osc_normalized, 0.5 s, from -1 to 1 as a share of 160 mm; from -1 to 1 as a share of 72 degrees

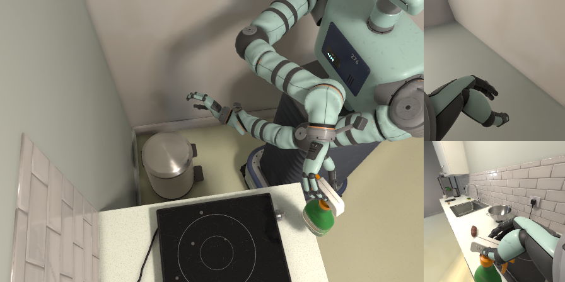R 367 323 1213, -20 73 -66, 97 26 -1, 18, tips 14 25 104, 20 56 105, 3 54 104. L 458 -246 827, 63 -64 -45, -32 32 -89, 39, tips 12 -14 104, 17 -66 105, 4 -65 105. Camera 722 451 1976, -20 -40 -89, -91 41 2

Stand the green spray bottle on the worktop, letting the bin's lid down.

[0.072, 0.259, -0.172, 0.005, -0.002, 0.042, 0.94, 0.000, 0.000, 0.000, 0.000, 0.000, 0.000, 0.000, 0.000, 0.000, -0.001, 0.003, 0.002, 0.000, 0.000, 0.000, 0.02, 0.000, 0.000, 0.000, 0.000, 0.000, 0.000, 0.000, 0.000, 0.000]
